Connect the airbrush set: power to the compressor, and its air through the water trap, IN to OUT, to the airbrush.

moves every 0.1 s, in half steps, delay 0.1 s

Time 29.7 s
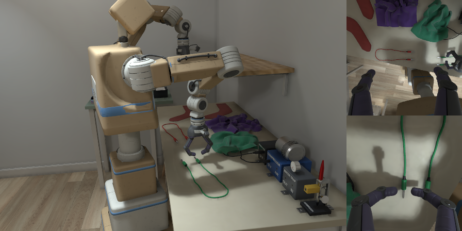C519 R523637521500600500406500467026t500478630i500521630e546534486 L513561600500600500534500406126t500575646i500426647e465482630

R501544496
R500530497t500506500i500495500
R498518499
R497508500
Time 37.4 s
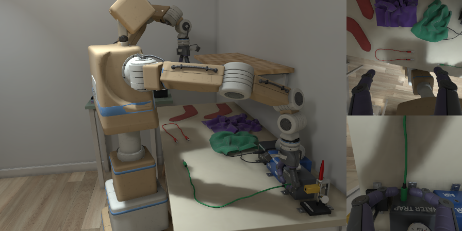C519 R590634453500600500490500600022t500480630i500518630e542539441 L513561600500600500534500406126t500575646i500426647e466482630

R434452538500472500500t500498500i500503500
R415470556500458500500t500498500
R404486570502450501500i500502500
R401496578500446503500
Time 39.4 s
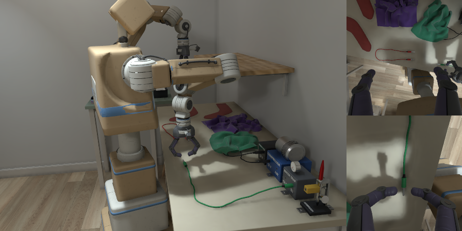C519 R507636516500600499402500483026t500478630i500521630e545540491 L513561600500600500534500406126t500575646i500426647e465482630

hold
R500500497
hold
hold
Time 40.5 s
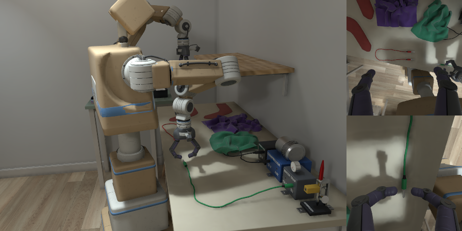C519 R508637515500600500402499482026t500478630i500521630e545541490 L513561600500600500534500406126t500575646i500426647e465482630

R499522494501500498500
R502544491
R502544491
R501530496t500506500i500495500
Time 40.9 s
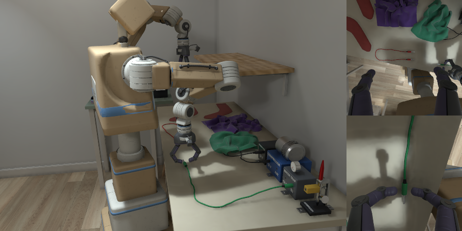C519 R508644514500600500402500482026t500478630i500521630e545547488 L513561600500600500534500406126t500575646i500426647e465482630

R498516499
R497508500i500495500
Rt500503500i500495500
R498502499i500495500
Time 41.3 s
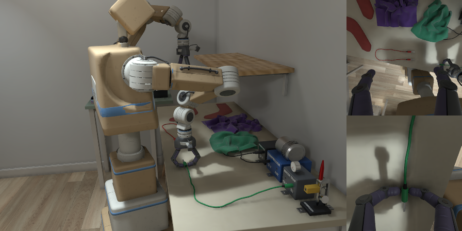C519 R508647514500600500402500482015t500484630i500516630e545550488 L513561600500600500534500406126t500575646i500426647e465482630

Rt500502500i500495500
R498502499t500503500i500500501
Rt500507495i500487492
Rt500516489i500474481
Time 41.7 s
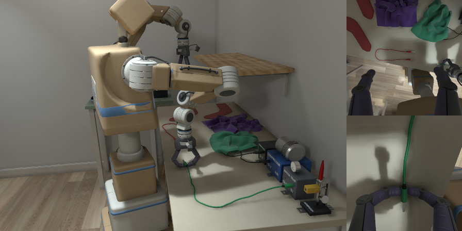C519 R508647514500600500402500482010t500487629i500513630e545550487 L513561600500600500534500406126t500575646i500426647e465482630

Rt500522482i500466469
Rt500521484i500468472
R498494499t500522484i500467472
R500474497500502500500i500467473
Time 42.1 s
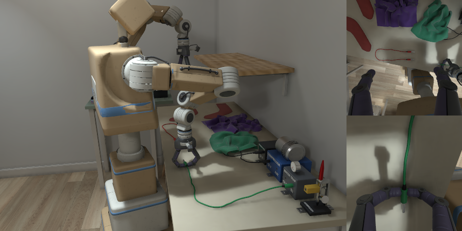C519 R508648514500600500402500482006t500488628i500511628e545550487 L513561600500600500534500406126t500575646i500426647e465482630

R504450495500506500500
R518428489500522500500
R538418479500538500500
R568430463500556500500e512426411
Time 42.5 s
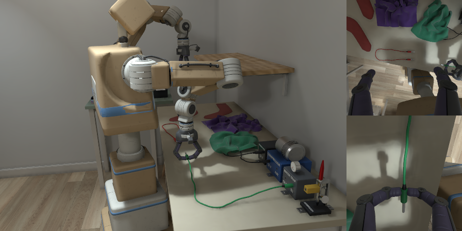C519 R513634512500600500400500498006t500488628i500511629e547538481 L513561600500600500534500406126t500575646i500426647e465482630

R590452448500570500500
R607472438500576500500
R608490436500572500500
R612496434498574499500
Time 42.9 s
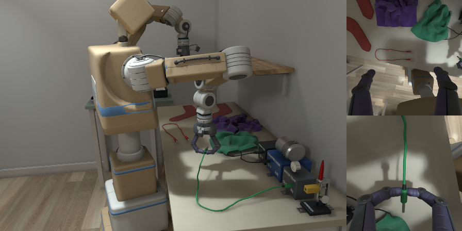C519 R534628500500600501412500548006t500488628i500511629e546531456 L513561600500600500534500406126t500575646i500426647e466482630

R611498436498572499500
R614498436498574499500
R609502439498572499500e490500467
R603516447498570499500
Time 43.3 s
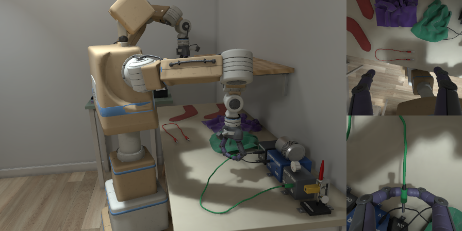C519 R558628486499600500450499587006t500488628i500511629e543531443 L513561600500600500534500406126t500575646i500426647e466482630

R589532462500564497500
R570542477500552497500
R550538490500538497500
R533524500500522497500
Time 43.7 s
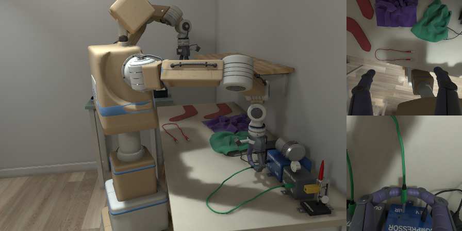C519 R575636480499600501487499599006t500488628i500511629e544537446 L513561600500600500534500406126t500575646i500426647e466482630

R520512503
R510502503498502499500
R503498502
R500496503
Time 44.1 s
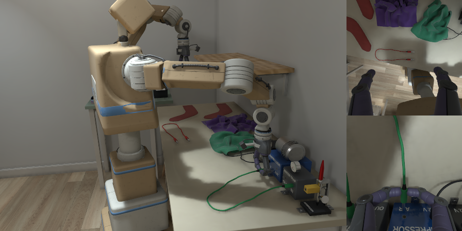C519 R578638480500600500492500600006t500488628i500511629e545539448 L513561600500600500534500406126t500575646i500426647e466482630

hold
hold
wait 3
R495496504
hold
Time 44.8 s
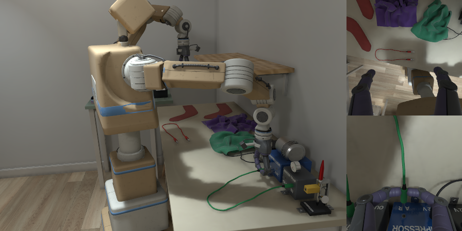C519 R578638480500600500491500600006t500488628i500511629e545539449 L513561600500600500534500406126t500575646i500426647e466482630

hold
hold
R505494504
R514494505
R519496504
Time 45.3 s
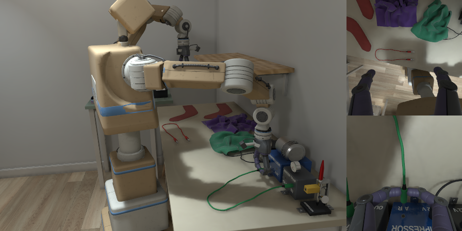C519 R579638481500600500491500600006t500488628i500511629e545539450 L513561600500600500534500406126t500575646i500426647e466482630

R520496503
R522496504
R523496502
R525496504
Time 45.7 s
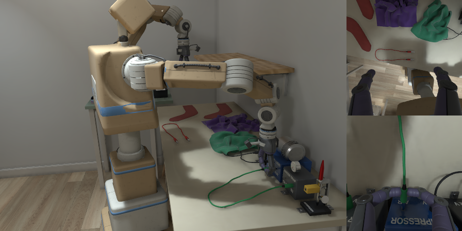C519 R584638481499600500491500600006t500488628i500511629e546540454 L513561600500600500534500406126t500575646i500426647e466482630

R528494506
R529496505
R534494505t500522483i500467471
R532492507
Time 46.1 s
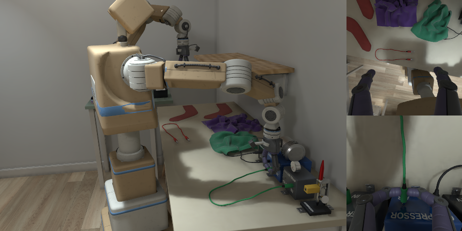C519 R587638481499600500491500600006t500488628i500511629e547541460 L512561600500600500534500406126t500575646i500426647e466482630

hold
hold
R506494502
hold
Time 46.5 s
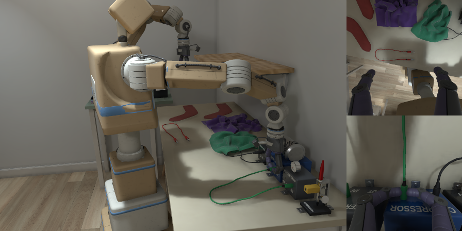C519 R590638482499600500491500600006t500488628i500511629e547541461 L513561600500600500534500406126t500575646i500426647e466482630

R499494502
R493494502
R492494501
R489496502
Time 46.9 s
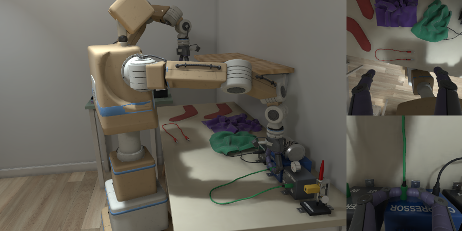C519 R590638482500600500491500600006t500488628i500511629e547541459 L513561600500600500534500406126t500575646i500426647e466482630

hold
hold
R494496501t500518487i500473479
R499496502t500506496i500489494
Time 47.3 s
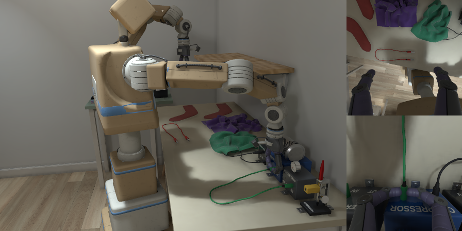C519 R590638482500600500491500600006t500488628i500511629e547540459 L513561600500600500534500406126t500575646i500426647e465482630

Rt500499500i500500501
Rt500497500i500502500
Rt500496500i500504500
R496494499t500495500i500507500
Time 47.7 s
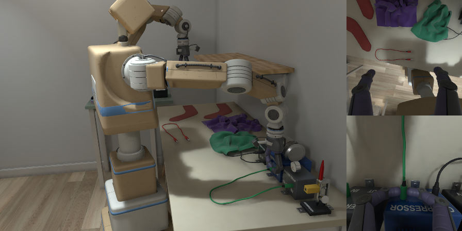C519 R590638482500600500491500600011t500485629i500512630e547541460 L513561600500600500534500406126t500575646i500426647e466482630

R491478498t500495501i500507501
R483460500t500498501i500505501
R461452498i500501501
R441454495t500498500i500502500e490464447
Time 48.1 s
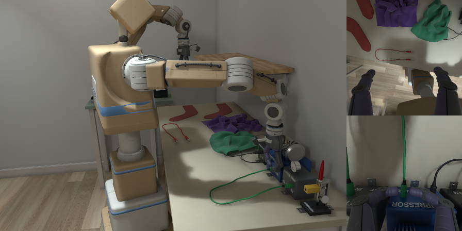C519 R588633482500600500491500600022t500480630i500519630e546536454 L513561600500600500534500406126t500575646i500426647e466482630

R429468494t500498500i500502500e485474446
R425484493e485486454
R434492495
R451496495
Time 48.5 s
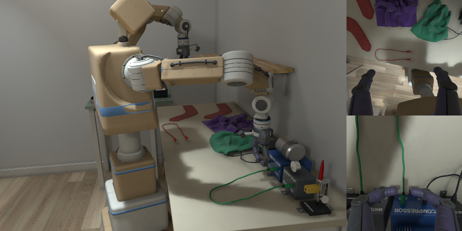C519 R573627480501600500491500600026t500479630i500521631e543532443 L513561600500600500534500406126t500575646i500426647e465482630

R473498500
hold
hold
R497496500
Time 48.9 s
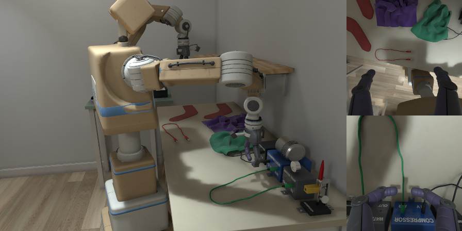C519 R569628480500600500491500600026t500478630i500521631e542532441 L513561600500600500534500406126t500575646i500426647e466482630

hold
B497505500
B492515501
B487526501
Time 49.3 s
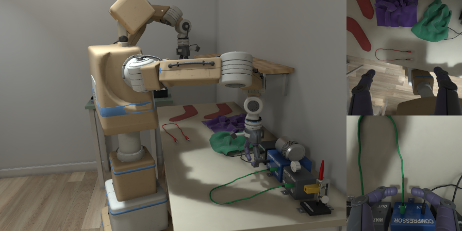C519 R567628481499600500491500600026t500478630i500521631e540532443 L512561601499600500534501406126t500575646i500426647e463482632

B483535501
B478544501
B475550501
B473553501
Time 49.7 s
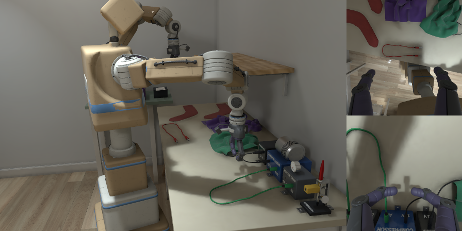C519 R553627496500600500491500600026t500478630i500521631e526532457 L496561616500600500534500406126t500575646i500426647e448482646

B473554502
B474552502
B475549501
B478543501
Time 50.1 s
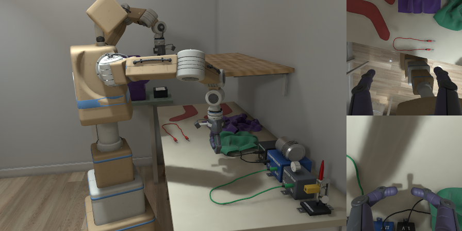C519 R535627513500600500491500600026t500478630i500521631e508532474 L478561633500600500534500406126t500575646i500426647e431482663

B483535501
B488524501
B494513500
hold
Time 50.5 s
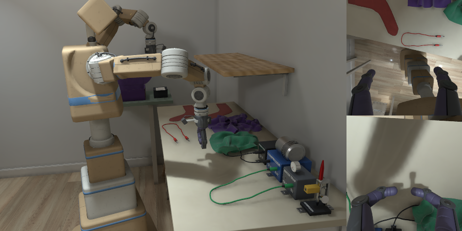C519 R526627523500600500490500600026t500478630i500521631e500532483 L469561642500600500535500406126t500575646i500426647e422482671

hold
hold
hold
hold
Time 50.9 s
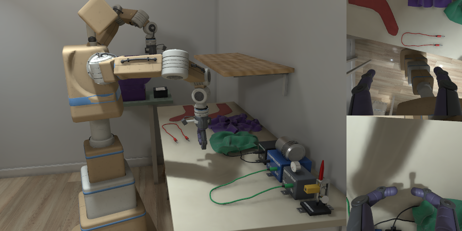C519 R526628522500600500490500600026t500478630i500521631e500532483 L469561641500600500535500406126t500575646i500426647e421482671

hold
hold
hold
R492496524500512500500
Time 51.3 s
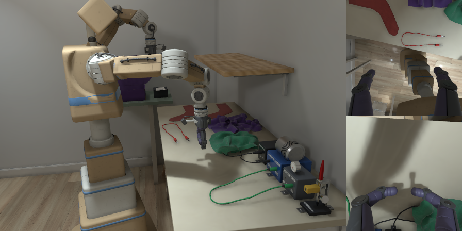C519 R526627522500600500490500600026t500478630i500521631e500532483 L469561642500600500535500406126t500575646i500426647e421482671

R488496549500526500500
R483496575500540500500
R480498590500550500500
R476498605500558500500
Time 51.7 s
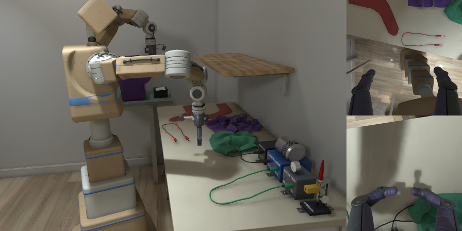C519 R524627536500600500518500598026t500478630i500521631e503534493 L469561642500600500535500406126t500575646i500426647e421482671

R473498615500564500500e517504600
R472496620500566500500e510498610
R472496620501566498500e501500611
R473498622501568498500e491502618 Le503502500
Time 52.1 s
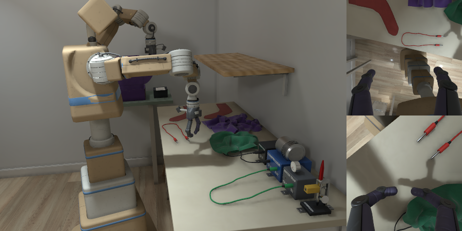C519 R519627561500600500561501580026t500478630i500521631e505534515 L469561642500600500535500406126t500575646i500426647e422481671

R474500621501568498500e482508617
R475508609500564500500
R478514599501560498500
R483528572501548498500
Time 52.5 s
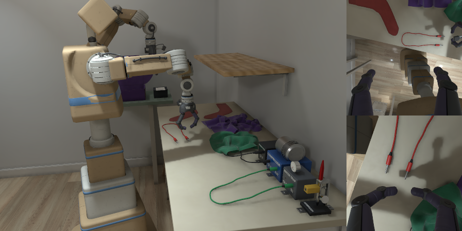C519 R514630585499600499590501543026t500478630i500521631e500538538 L469561642500600500535500406126t500575646i500426647e421482671

R488536549501536498500
R493530522501520498500
R498522506
R500512497
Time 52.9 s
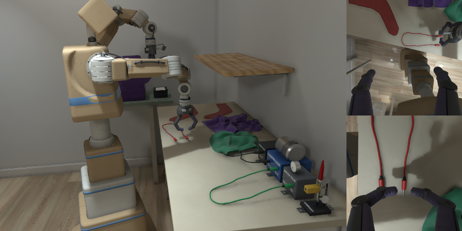C519 R512636592500600499596500527026t500478630i500521631e495544547 L469561642500600500535500406126t500575646i500426647e421482671

R498504496
hold
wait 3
R498498496
R499498494
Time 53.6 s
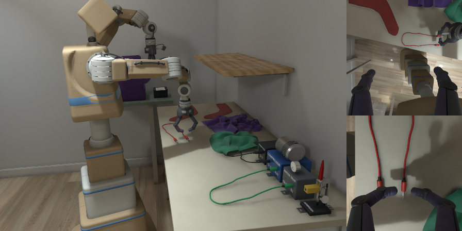C519 R512637592500600500596500527026t500478630i500521631e496545546 L469561642500600500535500406126t500575646i500426647e421482671

hold
hold
hold
R496520495
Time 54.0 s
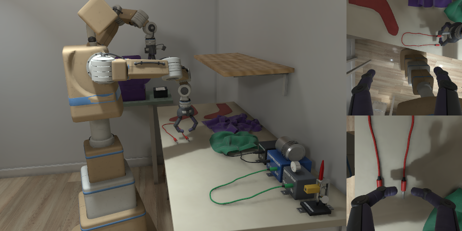C519 R513637592500600500596500527026t500478630i500521631e496545546 L469561642500600500535500406126t500575646i500426647e421482671

R496542492
R496542495
R498530496t500506500i500495500
R498516499
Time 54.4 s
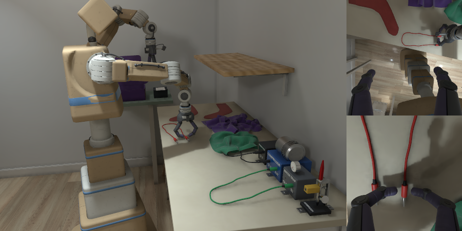C519 R513646591500600500596500527024t500479630i500520631e494551547 L469561642500600500535500406126t500575646i500426647e421482671

R497508498i500495500
Rt500503500i500495500
R497500498i500495500
Rt500502500i500495500
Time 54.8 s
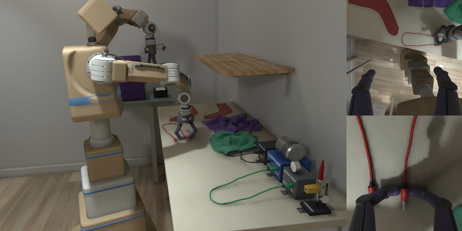C519 R512647591500600500596500527013t500485630i500514630e494552547 L469561642500600500535500406126t500575646i500426647e421482671

R497502498t500503500i500500501
Rt500503498i500493497
Rt500513492i500479486
Rt500520484i500468472
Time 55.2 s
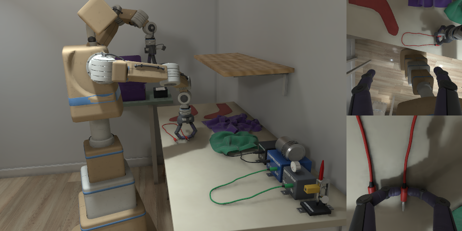C519 R512647591500600500596500527009t500487629i500512629e494552547 L469561642500600500535500406126t500575646i500426647e421482671

Rt500522482i500467470
R497494498t500523483i500467471
R498472496i500467473
R497448490500498500500t500522484
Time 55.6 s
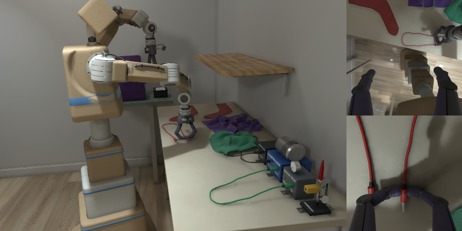C519 R512646591500600500596500527006t500488628i500511628e494551547 L469561642500600500535500406126t500575646i500426647e421482671

R496428475500492500500i500467472e527450468
R497418455500484500500e532436444
R498428423499478502500
R498448396499472502500
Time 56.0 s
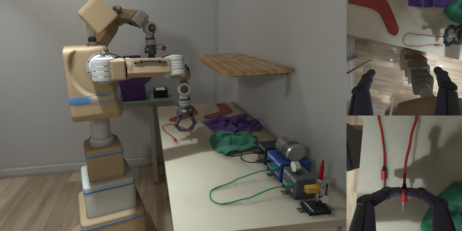C519 R512631582501600500593499537006t500488628i500511629e501539535 L469561642500600500535500406126t500575646i500426647e421482671

R497470378500468503500
R496490372500468503500
R497498368499468502500
R496498372499470502500e494488385
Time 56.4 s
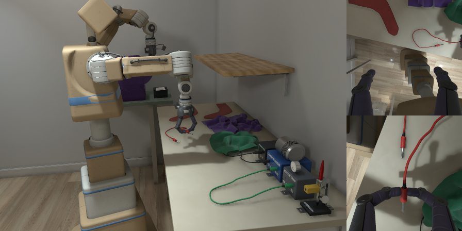C519 R512627556500600501582499558006t500488628i500511629e505536508 L469561642500600500535500406126t500575646i500426647e421482671

R497498375499470502500e487484388
R497498375499470502500
R498498373497470500500
R497498375497470500500
